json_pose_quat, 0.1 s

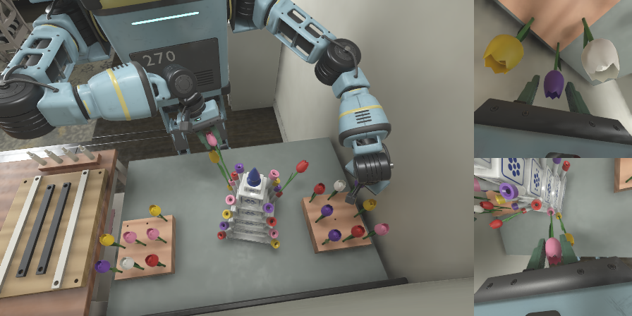R 351 45 296, 28 23 -93, -5 -97 -26, 27. L 542 489 165, -17 42 -89, -93 -38 0, 52. Base. Camera 763 27 853, -52 11 -85, 26 97 -3
{"right": {"position": [0.351, 0.045, 0.296], "rotation": [0.125, -0.982, 0.041, -0.138], "gripper": 0.027}, "left": {"position": [0.542, 0.489, 0.165], "rotation": [0.131, -0.807, 0.543, 0.193], "gripper": 0.052}, "base": [0.000, 0.000, 0.000]}

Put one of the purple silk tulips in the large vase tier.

{"right": {"position": [0.359, 0.049, 0.278], "rotation": [0.125, -0.980, 0.042, -0.149]}, "left": {"position": [0.542, 0.489, 0.156], "gripper": 0.027}}
